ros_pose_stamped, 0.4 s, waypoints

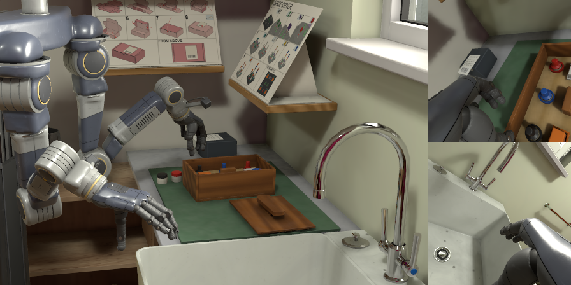R 384 -327 991, 34 -1 -94, 94 1 34, 96, tips 15 -12 123, 21 106 124, 4 106 125, -13 107 122, -28 104 102. L 344 434 961, 8 1 -100, -24 -97 -3, 45, tips 15 -17 124, 24 -76 126, 6 -77 125, -10 -40 66, -22 -39 60. Base. Camera 721 -1601 1557, -15 95 -27, 99 16 1
right_pose: {position: {x: 0.3842, y: -0.3273, z: 0.9906}, orientation: {x: 0.694, y: 0.699, z: 0.121, w: 0.126}}
right_gripper: {position: 0.0960}
right_thumb: {thumb_x: 0.0150, thumb_y: -0.0120, thumb_z: 0.1231}
right_index: {index_x: 0.0211, index_y: 0.1057, index_z: 0.1242}
right_middle: {middle_x: 0.0040, middle_y: 0.1063, middle_z: 0.1253}
right_ring: {ring_x: -0.0125, ring_y: 0.1067, ring_z: 0.1216}
right_little: {little_x: -0.0281, little_y: 0.1044, little_z: 0.1022}
left_pose: {position: {x: 0.3444, y: 0.4344, z: 0.9613}, orientation: {x: -0.992, y: 0.120, z: -0.040, w: 0.010}}
left_gripper: {position: 0.0445}
left_thumb: {thumb_x: 0.0152, thumb_y: -0.0171, thumb_z: 0.1242}
left_index: {index_x: 0.0242, index_y: -0.0765, index_z: 0.1256}
left_middle: {middle_x: 0.0058, middle_y: -0.0768, middle_z: 0.1249}
left_ring: {ring_x: -0.0101, ring_y: -0.0400, ring_z: 0.0658}
left_little: {little_x: -0.0216, little_y: -0.0389, little_z: 0.0597}
base: {forward: 0.0000, left: 0.0000, turn_left: 0.000}

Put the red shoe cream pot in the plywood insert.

right_pose: {position: {x: 0.3844, y: -0.3271, z: 0.9908}, orientation: {x: 0.695, y: 0.699, z: 0.118, w: 0.124}}
left_pose: {position: {x: 0.2812, y: 0.4496, z: 0.9213}, orientation: {x: -0.996, y: 0.087, z: 0.001, w: 0.000}}
left_gripper: {position: 0.0447}
left_thumb: {thumb_x: 0.0153, thumb_y: -0.0170, thumb_z: 0.1242}
left_index: {index_x: 0.0242, index_y: -0.0757, index_z: 0.1256}
left_middle: {middle_x: 0.0058, middle_y: -0.0768, middle_z: 0.1248}
left_ring: {ring_x: -0.0101, ring_y: -0.0401, ring_z: 0.0651}
left_little: {little_x: -0.0213, little_y: -0.0388, little_z: 0.0582}
base: {forward: -0.0001, left: -0.0003, turn_left: 0.000}
